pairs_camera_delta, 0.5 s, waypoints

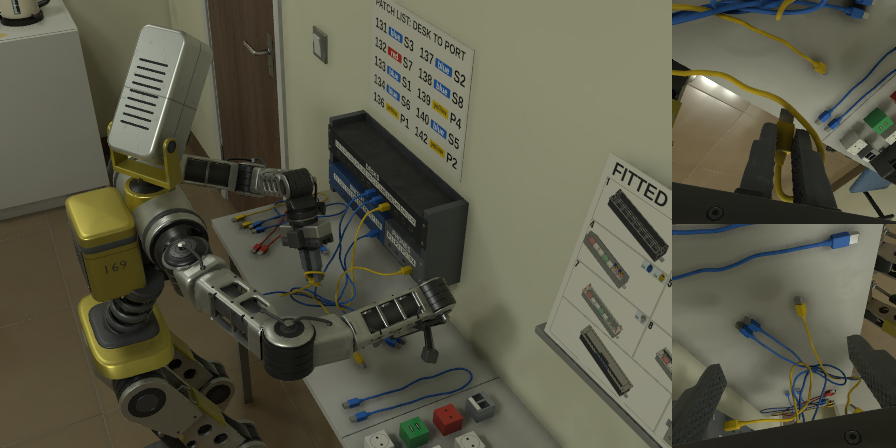R 130 220 1533, -22 42 88, -90 25 -35, 100. L -49 114 1673, 17 96 22, 77 1 -64, 14. Base. Camera 1245, 0 -82 -57

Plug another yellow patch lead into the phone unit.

R: position x=+0 y=+0 z=+0 | L: position x=+64 y=-9 z=+32 rotation rx=+23.7 ry=+18.8 rz=-8.5 grip=-14 | base forward=+0 left=+0 turn_left=+0.0
